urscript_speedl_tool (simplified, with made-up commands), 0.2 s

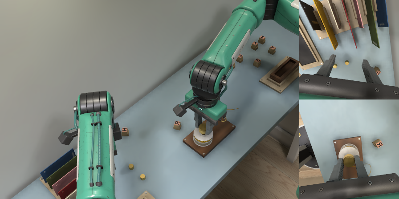R 95 912 674, -1 100 0, -72 0 70, 28. L -174 888 573, -1 100 0, -27 0 96, 67. Camera 1785, -5 76 65, 100 7 0

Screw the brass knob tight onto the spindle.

right: speedl(in_tool([0.001, 0.000, 0.046, 0.00, 0.00, 0.00]), a=5)
right: rq_move(221)
left: speedl(in_tool([0.000, 0.000, 0.000, 0.00, 0.00, 0.00]), a=5)
left: rq_move(100)
